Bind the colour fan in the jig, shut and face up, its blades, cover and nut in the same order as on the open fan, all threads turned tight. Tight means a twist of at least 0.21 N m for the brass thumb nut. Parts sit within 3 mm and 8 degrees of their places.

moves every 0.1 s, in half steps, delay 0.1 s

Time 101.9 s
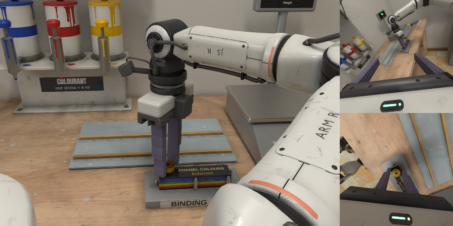C528 R498602383500600500545500590042e553534332 L421549330567538564556530423128e329581275

R500500500500400500500
R500500500500394500500
R502500500500392500500e502502498
R500500500500392500500
R500500500500394500500
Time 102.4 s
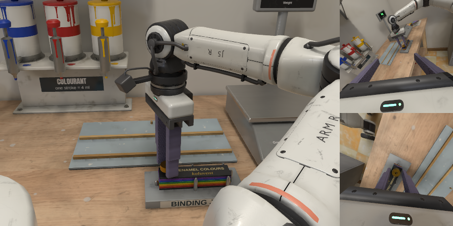C528 R498602383500600500451500587042e554535332 L421549330567538564556530423128e329581275

R500500500500410500500
R500500500500432500500
R500500500500462500500
hold
hold
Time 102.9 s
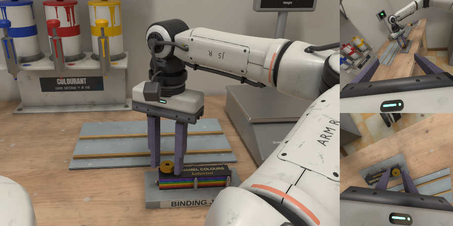C528 R498602383500600500409500542042e554537332 L421549330567538564556530423128e329581275

R500500500500500500479
hold
hold
hold
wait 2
R500500500500504500493e498492500
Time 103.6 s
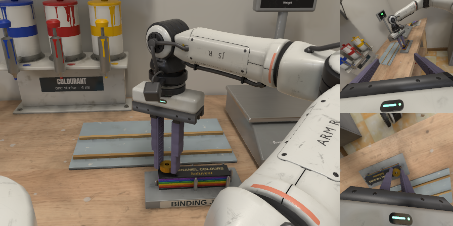C528 R498602383500600500409500542026e554537332 L421549330567538564556530423128e329581275

R500500500500526500504
R500502500500552500500
R500502500500574500500
R500502500500592500500
R500502500500598500500e498492500
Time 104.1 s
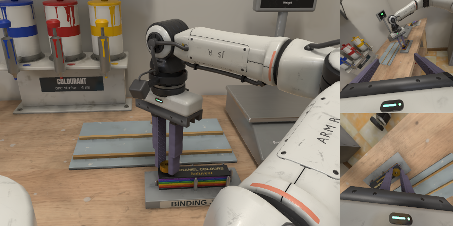C528 R498602383500600500430500571026e554536332 L421549330567538564556530423128e329581275

R500502500500600500500
R500502500500600500500
R500502500500600500500
R500502500500600500500e498490498
R500502500500600500500
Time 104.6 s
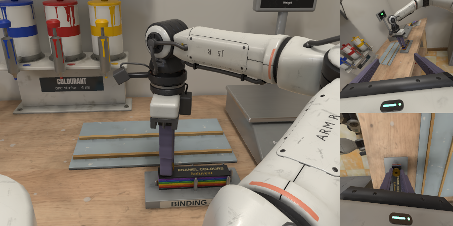C528 R498602383500600500518500598026e554535332 L421549330567538564556530423128e329581275

R500502500500600500500
R500502500500600500500
R500502500500600500500e498490498
R500502500500600500500
R500502500500600500500
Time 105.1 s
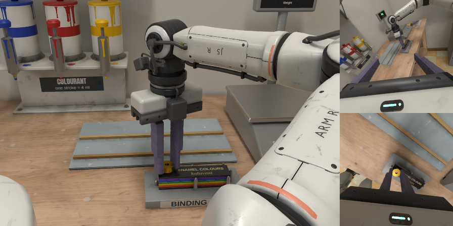C528 R498602383500600500591500541026e553532331 L421549330567538564556530423128e329581275

R500502500500600500500
R500502500500600500500e498492498
R500502500500600500500
R500502500500600500500
R500502500500600500500
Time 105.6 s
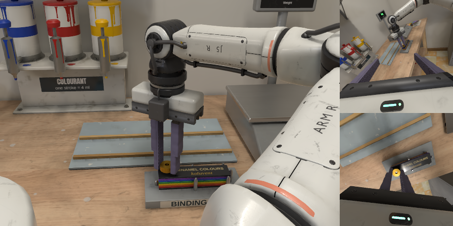C528 R498602383500600500586500449026e553531331 L421549330567538564556530423128e329581275

R500502500500600500500
R502502500500600500500
R502502500500600500500
R500502500500598500500
R500502500500584500500
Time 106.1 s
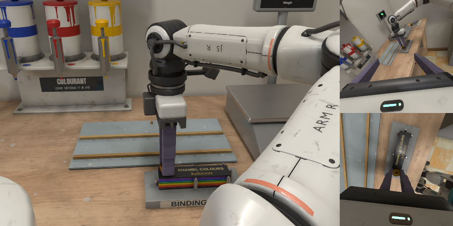C528 R498602383500600500507500400026e553530331 L421549330567538564556530423128e329581275

R500502500500564500500
R500502500500534500500
R500502500500510500500
hold
hold
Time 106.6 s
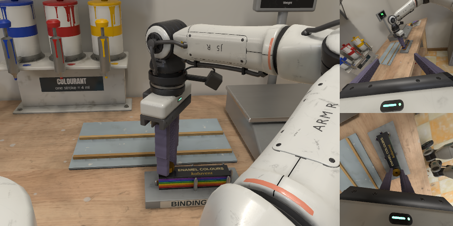C528 R498602383500600500459500409026e553530331 L421549330567538564556530423128e329581275

R500502500500500500510
R500502500500500500509
hold
hold
R500498500500484500500
R500498500500456500500
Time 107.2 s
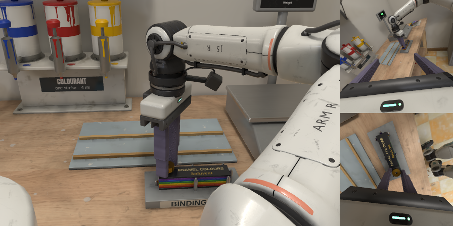C528 R498602383500600500460500408035e553530331 L421549330567538564556530423128e329581275

R500500500500430500500
R500500500500408500500
R500500500500396500500
R500500500500392500500e502502500
R500500500500392500500
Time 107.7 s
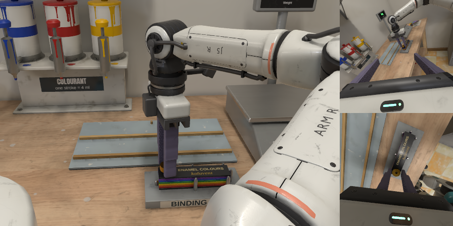C528 R498602383500600500538500408035e553532331 L421549330567538564556530423128e329581275

R500498502500392500500
R500500500500390500500
R500500500500390500500e502504498
R500500500500392500500
R500498500500392500500
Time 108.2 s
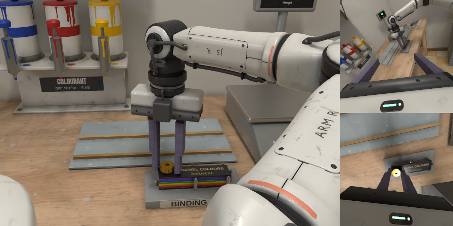C528 R498602383500600500599500487035e553533332 L421549330567538564556530423128e329581275

R500500500500392500500
R500502500500392502500e502502498
R500500500500392500500
R500498500500392500500
R500502500500392500500
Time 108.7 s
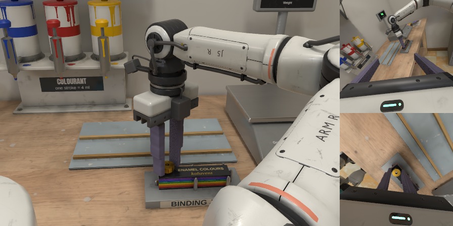C528 R498602383500600500561500579035e554535332 L421549330567538564556530423128e329581275

R502502500500392500500e502504500
R500500500500390500500
R500498500500390500500
R500500500500392500500
R500500500500392500500e498500502
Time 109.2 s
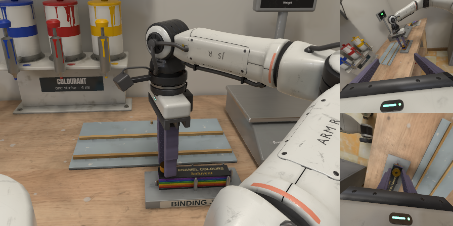C528 R498602383500600500462500592035e554537332 L421549330567538564556530423128e329581275

R500500500500392500500
R498500500500392500500
R500502500498392500500
R500500500500390500500e498498502
R500500500500400500500
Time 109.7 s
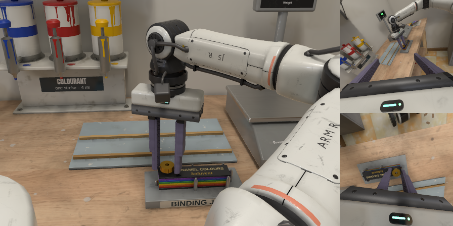C528 R498602383500600500401500514035e554538332 L421549330567538564556530423128e329581275

R500498500500420500500
R500500500500446500500
hold
R500500500500496498500
hold
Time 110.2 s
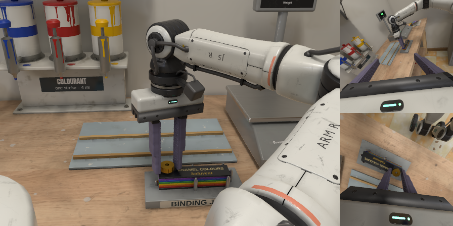C528 R498602383500600500408500462035e554538332 L421549330567538564556530423128e329581275

R500500500500500500486
hold
hold
hold
R500500500500516500500
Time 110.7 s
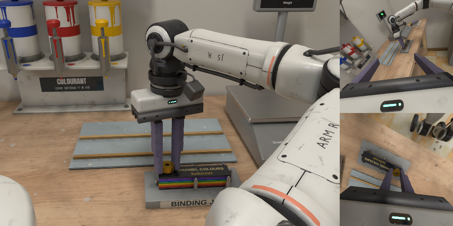C528 R498602383500600500408500462026e554538333 L421549330567538564556530423128e329581275

R500500500500542500493
R500500500500568500504
R500500500500592500500e500494498
R500500500500604500500
R500500500500608500500
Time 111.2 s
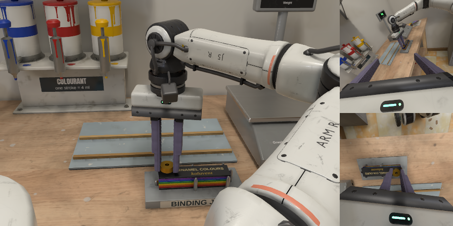C528 R498602383500600500402500521026e554538332 L421549330567538564556530423128e329581275

R500500500500610500500
R500500500500610500500e501488496
R500500500500608500500
R500500500500608500500
R500500500500608500500
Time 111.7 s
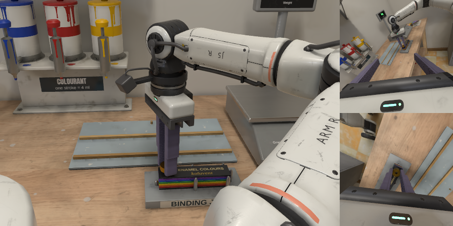C528 R498602383500600500469500595026e554536332 L421549330567538564556530423128e329581275

R500500500500608500500
R500500500500610500500e498492500
R500500500500610500500
R500500500500608500500
R500500500500608500500
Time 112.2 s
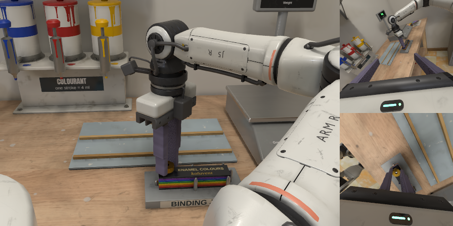C528 R498602383500600500567500575026e554535332 L421549330567538564556530423128e329581275

R500500500500608500500e496488499
R500500500500608500500
R500500500500610500500
R500500500500610500500
R500500498500608500500
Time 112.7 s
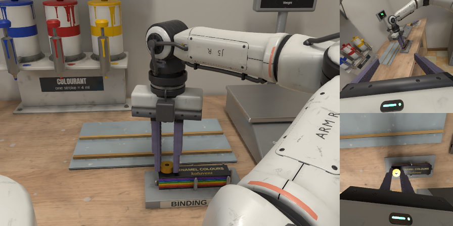C528 R498602383500600500598500480026e554534332 L421549330567538564556530423128e329581275

R500500500500608500500e496488499
R500500500498608500500
R500500500500608500500
R500500500500610500500
R500500500500610500500e496490499
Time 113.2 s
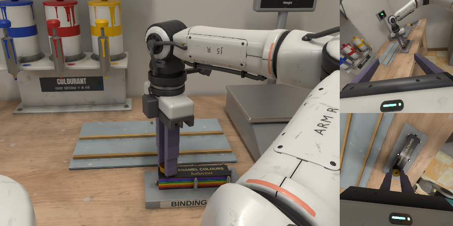C528 R498602383500600500532500405026e553532331 L421549330567538564556530423128e329581275

R500500500500598500500
R500500500500580500500
R500500500500554500500
R500500500500524500500
hold
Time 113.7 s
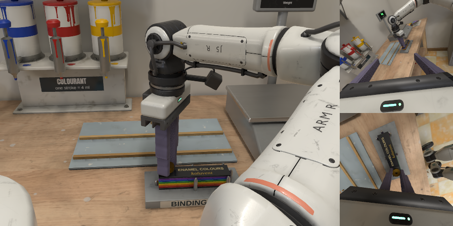C528 R498602383500600500460500408026e553530331 L421549330567538564556530423128e329581275

hold
R500500500500500500510
R500500500500500500509
hold
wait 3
R500500500500496500500
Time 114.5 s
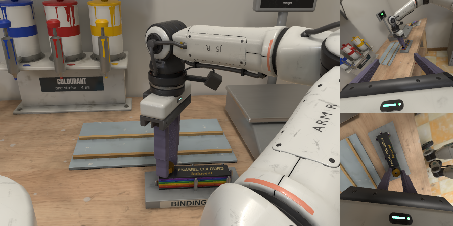C528 R498602383500600500459500409035e553530331 L421549330567538564556530423128e329581275

R500500500500472500500
R500500500500444500500
R500500500500418500500e500500500
R500500500500400500500
R500500500500394500500
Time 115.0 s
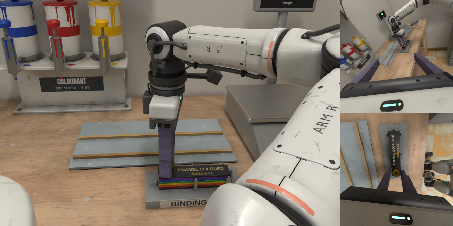C528 R498603383500600500498500400035e553531331 L421549330567538564556530423128e329581275

R500500498500392500500
R500500500500390500500
R500500502500392500500e500502502
R500500500500392500500
R500500500500390500500
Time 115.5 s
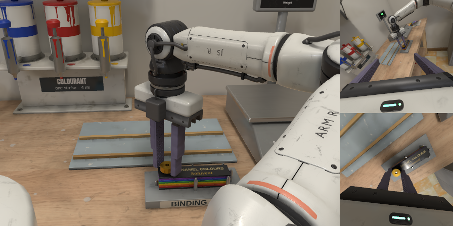C528 R498603383500600500585500447035e553533332 L421549330567538564556530423128e329581275

R500500500500392500500
R500500500500392500500e500502500
R500500500500392500500
R500500500500392500500
R500502500500392500500
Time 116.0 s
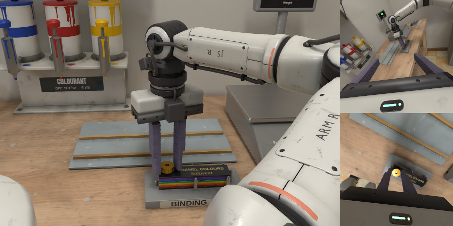C528 R498602383500600500588500548035e554534332 L421549330567538564556530423128e329581275

R500500500500392500500e500500500
R500500500500390500500
R500498500500390500500
R500500500498392500500
R500500500498392500500
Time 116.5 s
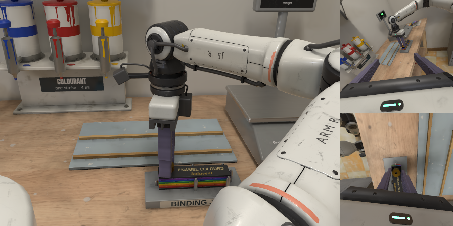C528 R498602383500600501503499600035e554536332 L421549330567538564556530423128e329581275

R500500500500392500500e500500500
R500500500500392500500
R500500500500392500500
R500502500500392500500
R500500500500390500500e500500500
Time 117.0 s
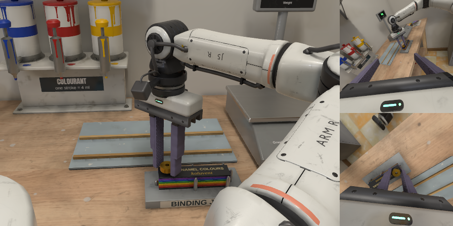C528 R498602383500600500415500553035e554538332 L421549330567538564556530423128e329581275

R500500500500394500500
R500498500500410500500
R500500500500432500500
R500500500500462500500
hold
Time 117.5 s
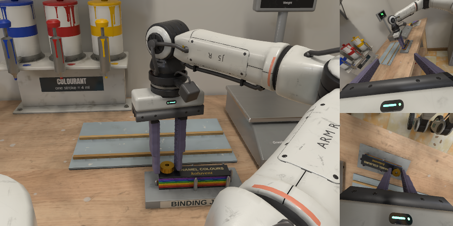C528 R498602383500600500406500467035e554539333 L421549330567538564556530423128e329581275

R500500500500498500500
R500500500500500500486
hold
hold
hold
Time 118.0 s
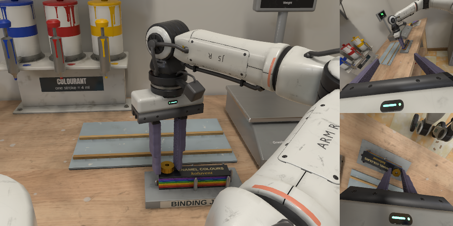C528 R498602383500600500408500461027e554539333 L421549330567538564556530423128e329581275

R500500500500504500500
R500500500500528500493
R500500500500556500504
R500500500500582500500e498492500
R500500500500600500500
